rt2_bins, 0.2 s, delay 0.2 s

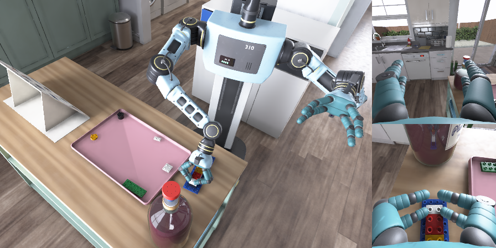R 609 -23 831, 67 -9 -74, -12 -99 1, 11, tips 19 -14 107, 19 13 107, -19 18 109, -19 -18 109. L 528 292 1214, 95 -30 -7, -31 -95 -6, 112, tips 19 66 131, 19 -66 131, -19 -66 131, -19 66 131. Base. Camera 1054 50 1660, -65 -17 -74, -32 94 6

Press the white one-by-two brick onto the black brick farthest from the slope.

0 128 128 130 128 128 128 218 128 124 129 128 132 129 128 133 130 128 123 129 128 128 128 128 128 128 0 128 128 128 128 128 128 128 128 128 128 128 128 128 128 128
